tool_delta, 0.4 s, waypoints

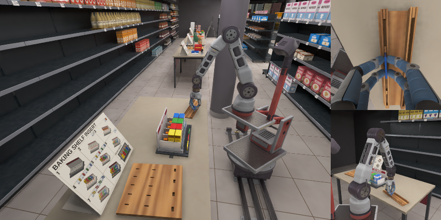R 227 702 1276, -1 100 0, -91 -1 42, 3, tips 18 -10 146, 18 9 147, -18 9 147, -18 -8 147. Base. Camera 747, -2 49 87, 100 4 0

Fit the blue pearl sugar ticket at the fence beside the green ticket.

R508493477499500499497t500506498i500490496m500490496r500511495 B500500500
